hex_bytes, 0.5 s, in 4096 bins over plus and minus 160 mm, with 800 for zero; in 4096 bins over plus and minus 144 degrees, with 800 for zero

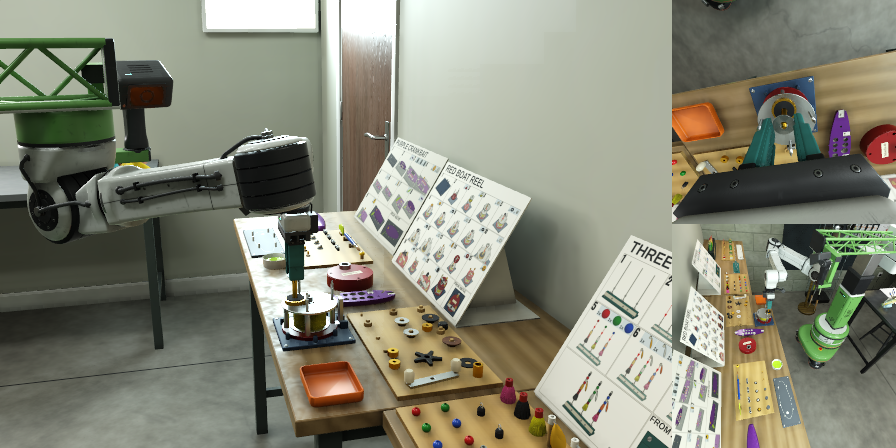R -84 429 1180, 0 100 0, -23 0 97, 29. Base. Camera 564, 0 27 96, 100 1 0

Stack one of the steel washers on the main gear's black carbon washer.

8097FC899800800800FF3800800800
